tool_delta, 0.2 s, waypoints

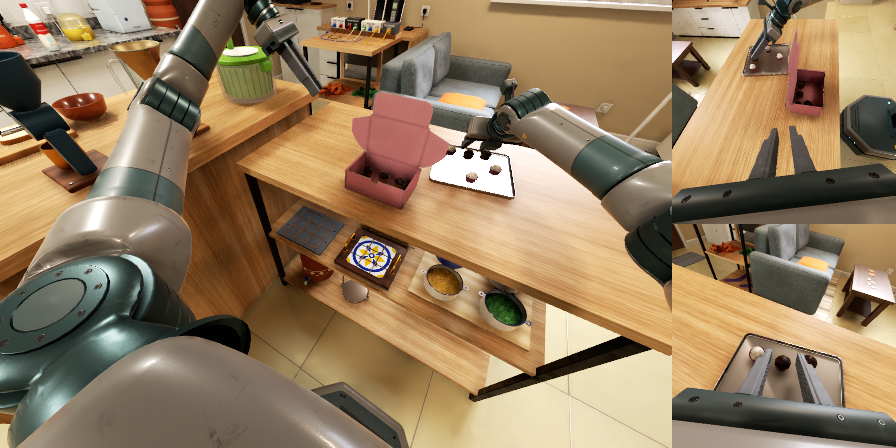R 430 389 689, 17 68 71, 97 0 -23, 44. L -55 228 697, 60 79 -14, -23 0 -97, 20. Base. Camera 442, 0 74 67, 100 0 0

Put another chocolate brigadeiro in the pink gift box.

R487499521500500500500 L500500500 B500500500
